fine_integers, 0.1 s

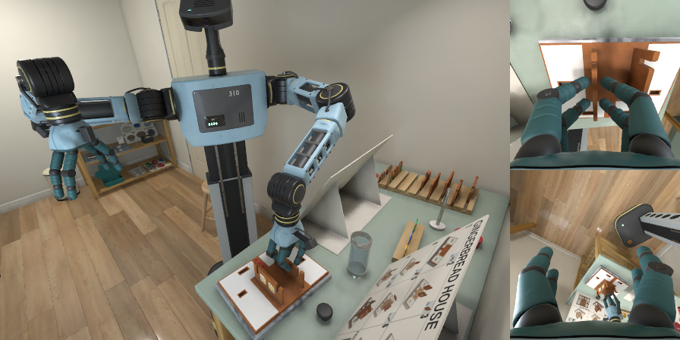R 382 -362 363, 0 0 -100, -86 50 0, 112, tips 19 -66 131, 19 66 131, -19 66 131, -19 -66 131. L 516 64 87, 0 -1 -100, 36 -93 1, 13, tips 19 15 131, 19 -15 131, -19 -15 131, -19 14 131. Base. Camera 965 -101 606, -87 19 -45, 25 96 -8
38244,-36154,36262,15655,-27223,1,11170,1857,-6589,13114,1857,6577,13118,-1857,6570,13121,-1857,-6570,13121,51552,6418,8736,30809,5717,-1,1337,1857,1498,13087,1857,-1460,13078,-1857,-1485,13107,-1857,1435,13072,0,0,0

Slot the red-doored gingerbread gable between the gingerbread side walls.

38260,-36157,36256,15652,-27223,8,11170,1857,-6583,13116,1857,6567,13123,-1857,6567,13123,-1857,-6567,13122,51691,7104,11120,30776,5918,-4,1371,1857,1519,13085,1857,-1486,13074,-1857,-1486,13102,-1857,1428,13067,0,6,0
